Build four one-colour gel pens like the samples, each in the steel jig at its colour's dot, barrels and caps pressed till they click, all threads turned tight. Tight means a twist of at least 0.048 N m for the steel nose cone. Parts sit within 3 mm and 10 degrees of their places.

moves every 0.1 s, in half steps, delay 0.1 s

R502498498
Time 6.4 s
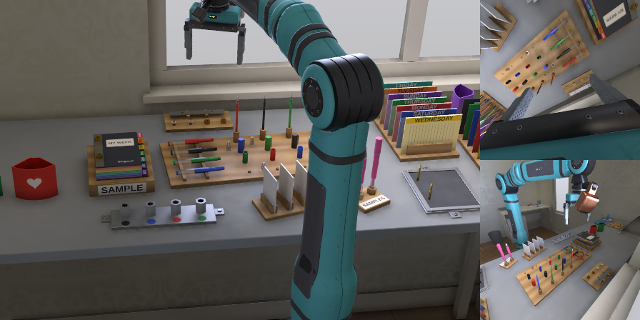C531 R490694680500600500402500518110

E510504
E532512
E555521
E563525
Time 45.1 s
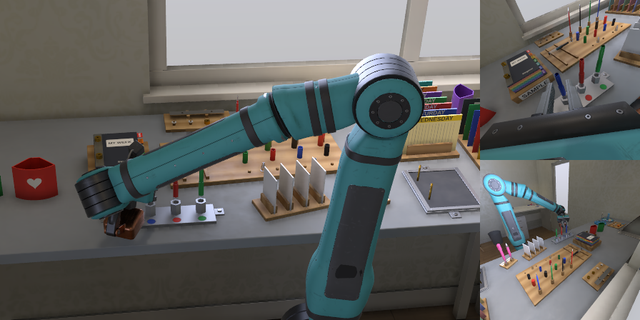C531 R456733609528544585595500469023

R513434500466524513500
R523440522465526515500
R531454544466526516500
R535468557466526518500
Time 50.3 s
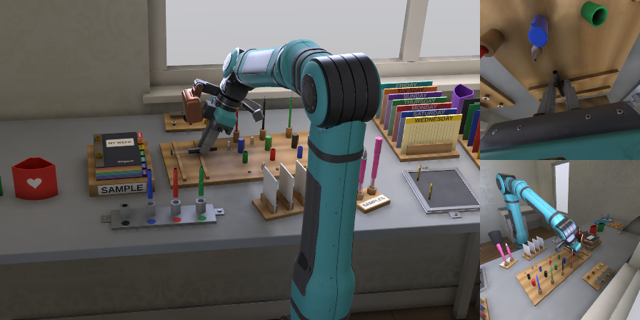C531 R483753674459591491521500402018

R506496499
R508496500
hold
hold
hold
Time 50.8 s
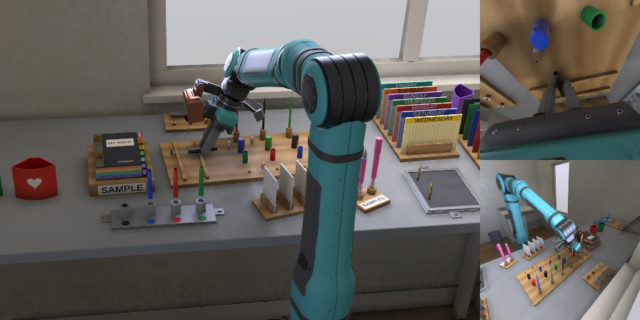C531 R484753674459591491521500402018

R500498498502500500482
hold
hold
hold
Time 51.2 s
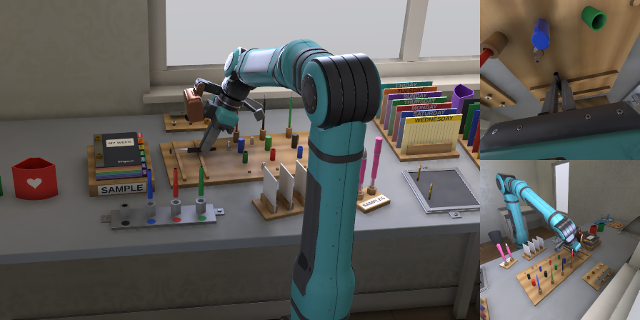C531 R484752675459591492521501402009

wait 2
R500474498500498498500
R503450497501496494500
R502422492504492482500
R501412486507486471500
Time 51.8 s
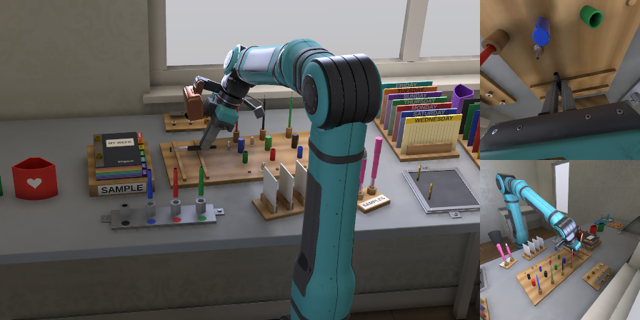C531 R484749675460591491522501402008

R495406476511482463500
R488410466513480460500
R480416455514480458500
R475424448516480459500
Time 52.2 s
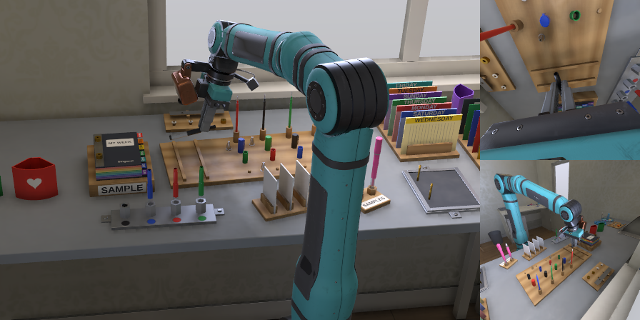C531 R484735671478597493531500405008

R468432440517480459500
R465440435517480462500
R460448431518480462500
R459454428520480463500
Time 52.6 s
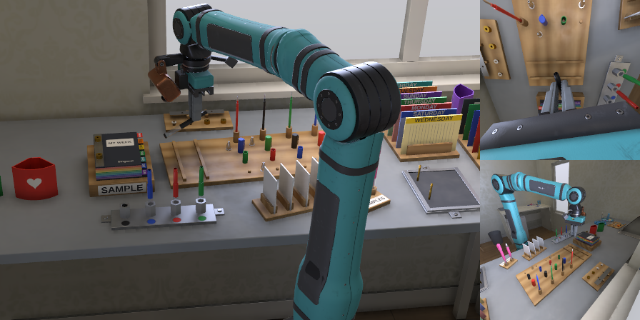C531 R479723662503600502542500409008

R457462425521480463500
R457468424520480463500
R455474423521480464500
R452476423523480463500
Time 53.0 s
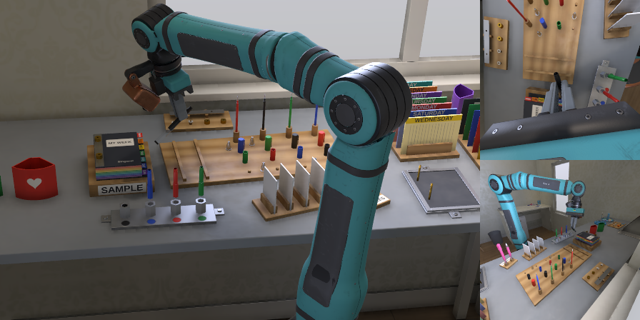C531 R471716650524596515553501415008

R451482422526480464500
R451486421526480467500
R451490423527480468500
R450492421528480469500
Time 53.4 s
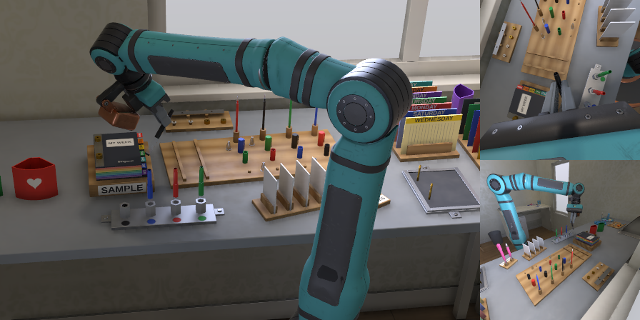C531 R463713637540585533563500422008

R449498422529480469500
R450504422530480470500
R448510424531480471500
R449518427532482469500
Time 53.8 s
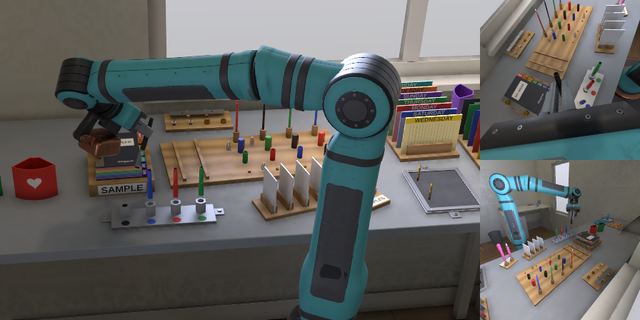C531 R454713624550570551572500430008

R452530430534482472500
R456542437533482474500
R470552454526484478500
R483556475519488485500
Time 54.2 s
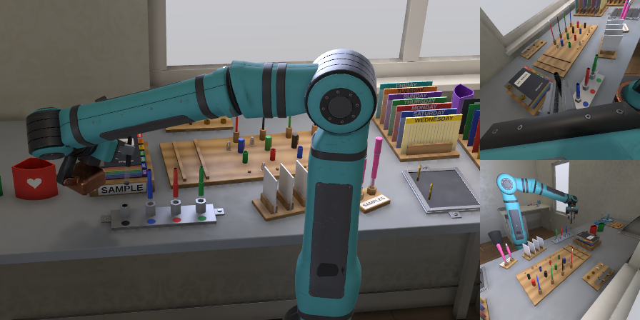C531 R445718613553549569579500439008

R495542489
R499522496505496497500
hold
R502498499500500500500
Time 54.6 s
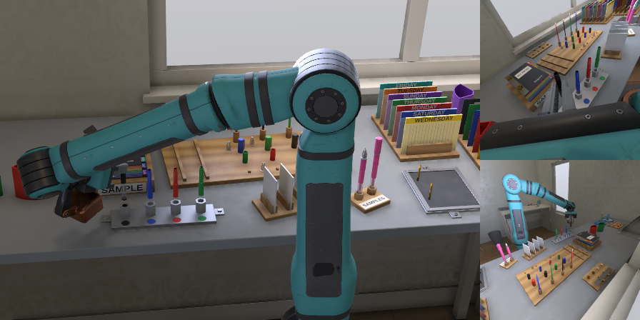C531 R443725609552540575582500443008

R502498499
hold
R502502499
R502506499500502500500
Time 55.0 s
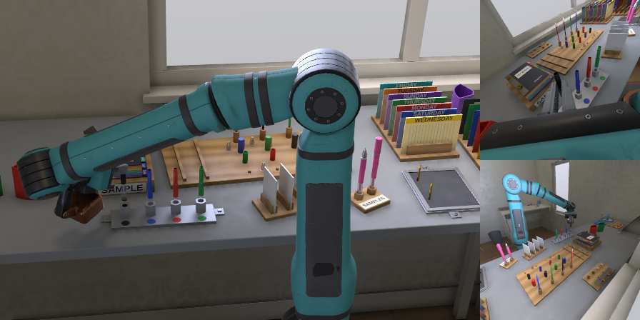C531 R443726609552540575582500443008

R502512499500504500500
R501514497
R500512497
R502510499
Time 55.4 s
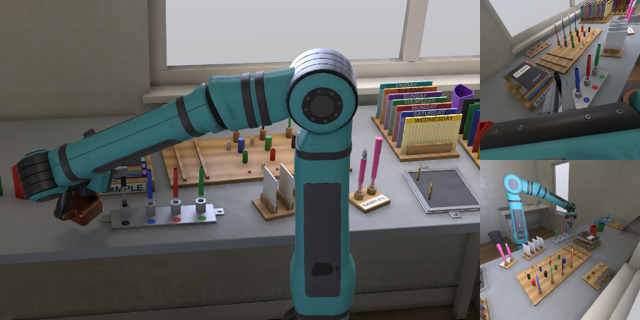C531 R443728610554540575581500442008

R502508499
R502510499
hold
R500504497
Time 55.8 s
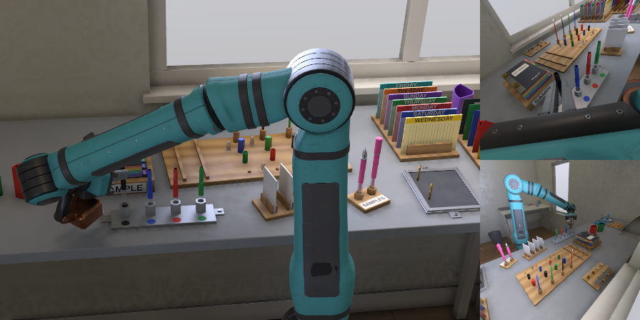C531 R443729610554540574581500442008

hold
hold
R502498499
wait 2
R502506499
R502514499
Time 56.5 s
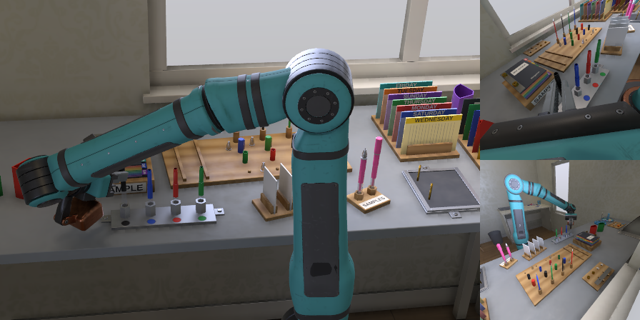C531 R443730610554540574581499442008

R500526497
R500532497
R502532499
R502524499
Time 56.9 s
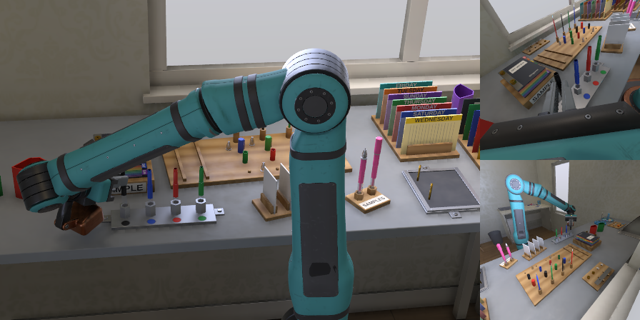C531 R443734609554539575581499442008

R502518499
hold
hold
R503502500
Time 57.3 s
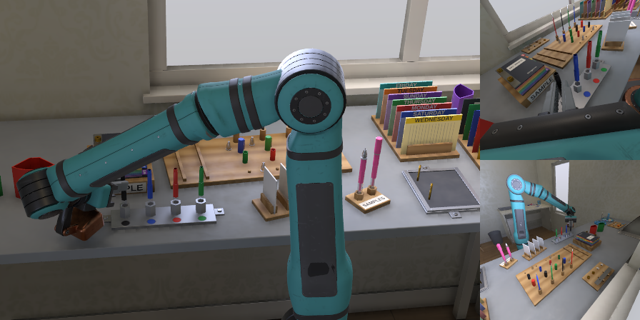C531 R443736609554538575581499442008

R503498500
hold
hold
hold
R502498499500500500512
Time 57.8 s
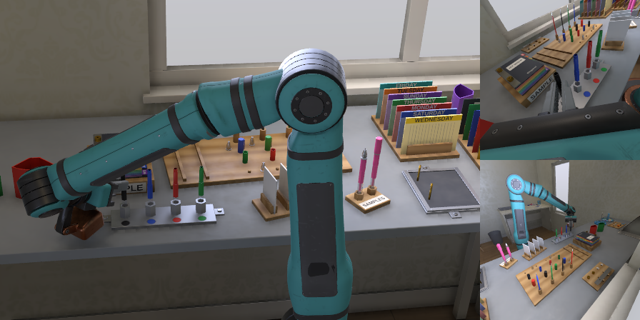C531 R443736609554539574581499442008

hold
hold
hold
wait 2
R491480484498500501500
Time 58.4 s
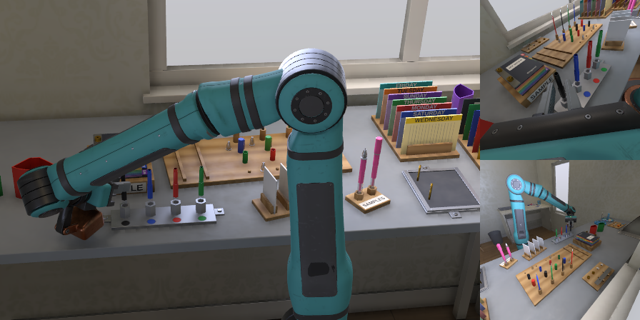C531 R443736610554539574581499442020

R485458472497502502503
R489424474490504507500
R505402489483508515500
R531396519479512518500
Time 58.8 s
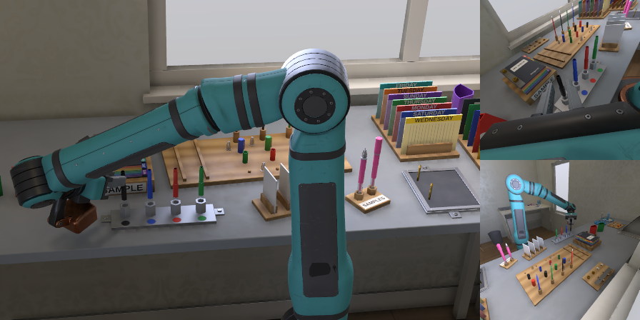C531 R441731607554542573581499441023

R555406546476514521500
R571424569476514521500
R580440582476512522500
R586456589478512521500
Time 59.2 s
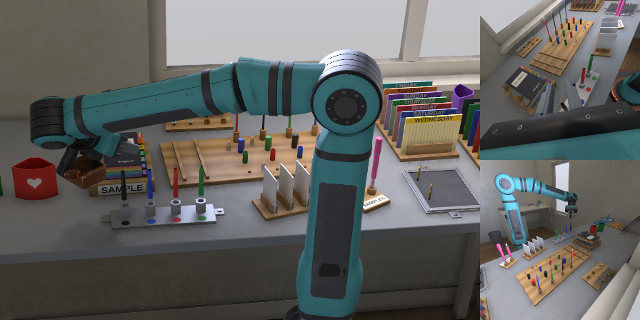C531 R449714614553559561575499434023

R588466591479512521500
R589474592479512522500
R591480593478512523500
R591486596479512524500
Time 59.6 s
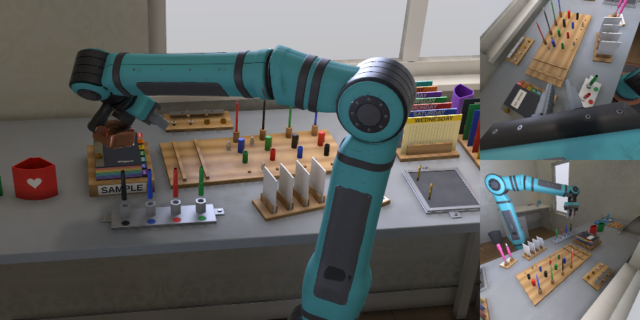C531 R464708630549573548571499429023

R591488595480514523500
R590492596481514523500
R590494598481514524500
R591498597482512524500
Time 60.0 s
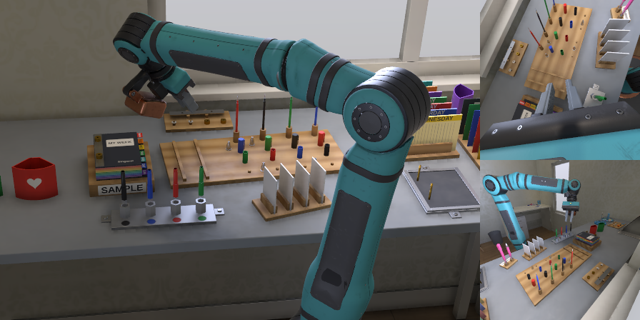C531 R479707647541585534565499424023

R588502597482512524500
R588504599483512525500
R588508599482512527500
R589510599482514527500
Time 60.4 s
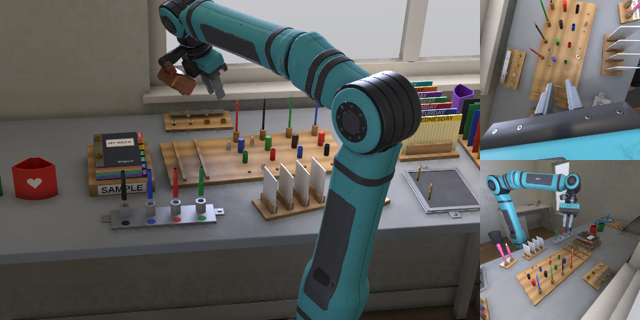C531 R494707663530593521559500419023

R586514599484514526500
R587516599485514526500
R587520598485512526500
R584528595486512526500
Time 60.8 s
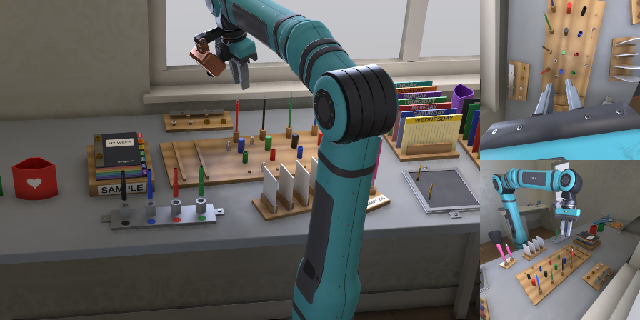C531 R508710680516598509552500415023

R579536590484512526500
R559546566489510519500
R538552542492508514500
R518540517
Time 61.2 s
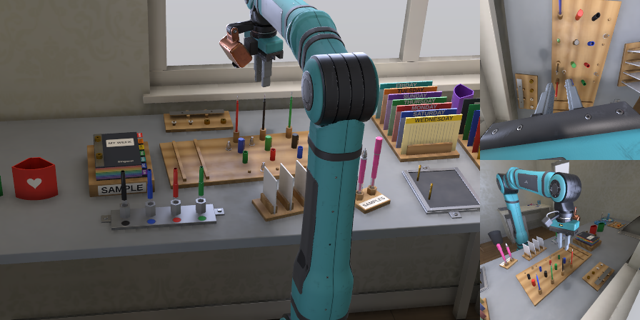C531 R520716695502600500547500412023

hold
hold
hold
hold
R501518498
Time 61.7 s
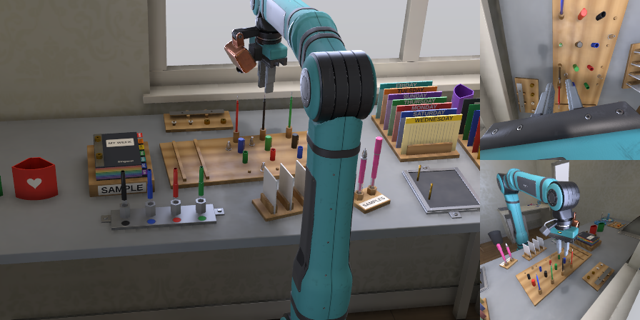C531 R522720696500600500546500411023

R501536498
R501542498
R500534500
R499520497
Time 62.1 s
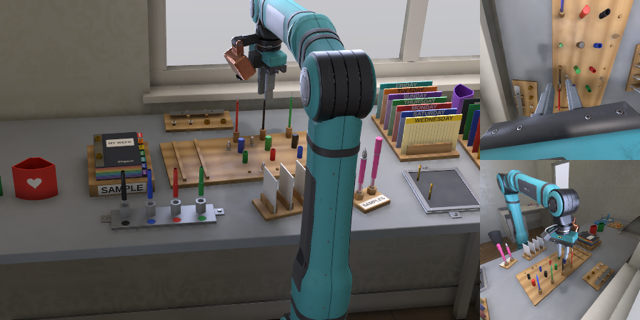C531 R522726696500600500546500411023

R499510497
R501504498
R501502498
hold
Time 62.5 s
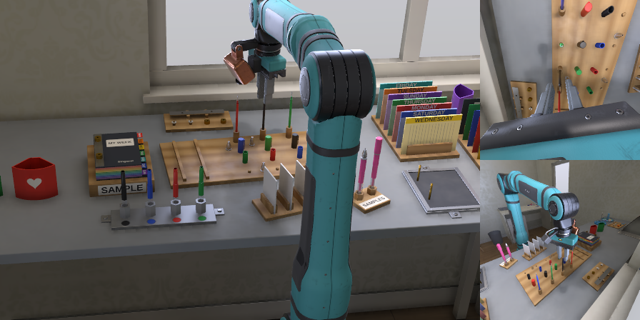C531 R522728696500600500546500411023

R501498498500500500477
hold
hold
hold
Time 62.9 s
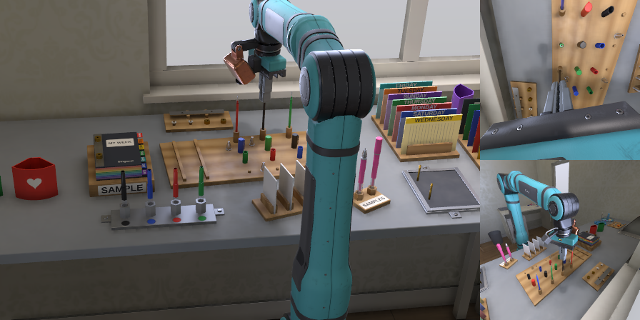C531 R522728696500600500546500411003

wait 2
R502474496
R498448495
R489418486
R475406469
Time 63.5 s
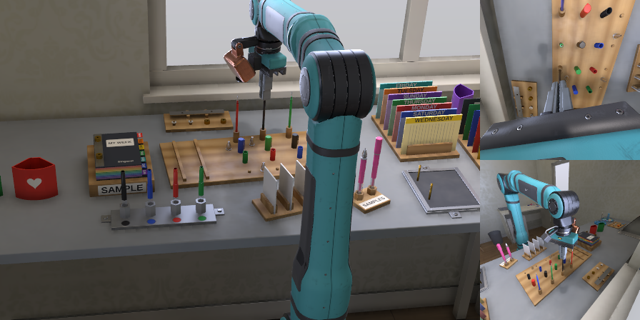C531 R522725696500600500546500411003

R455410448500502500500
R436422427
R424436412
R417448407
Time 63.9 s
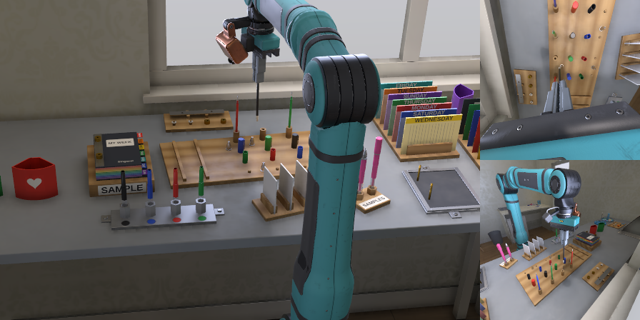C531 R515711689500600500545500411003

R414454403499502502500
R414458403
R413458401
R413460401499502502500
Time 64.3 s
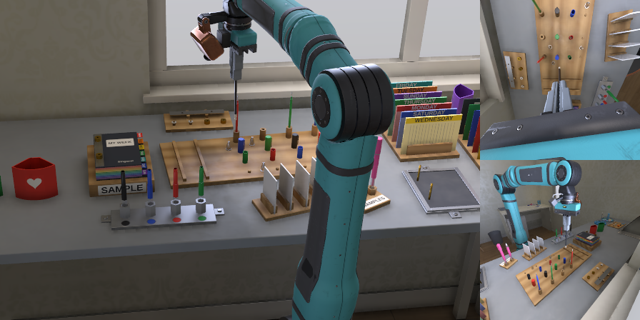C531 R501702673500600500544500410003

R412464401
R412466402499504502500
R413468400
R411470400
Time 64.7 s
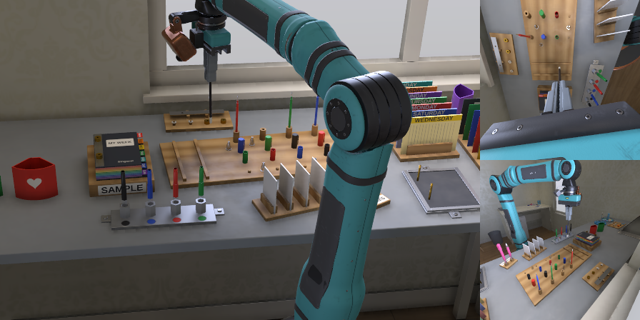C531 R486696657500600500543500410003

R411472398
R410472399499502502500
R410474399
R410478399
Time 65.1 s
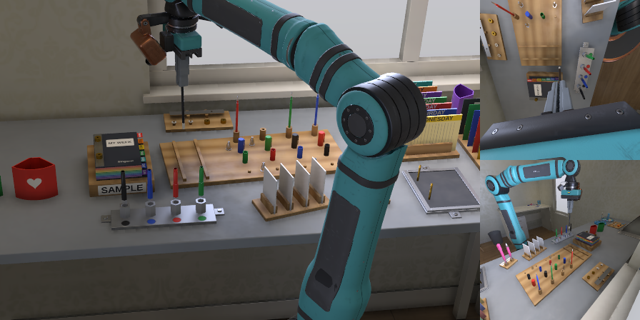C531 R471692641500600500542500409003

R408482398498502499500
R408486399
R409494400497502501500
R414506402499502502500
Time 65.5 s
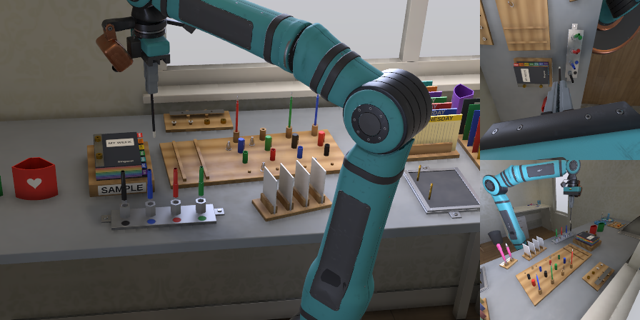C531 R456688624501600500541500409003

R437526426499502502500
R460540452
R482534477
hold
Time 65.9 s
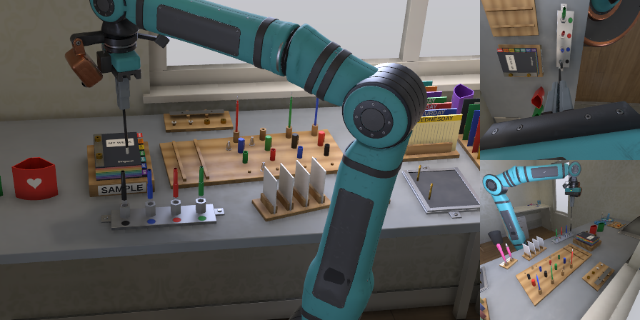C531 R444691611500600500540500408003

R500506496
hold
hold
R501498498
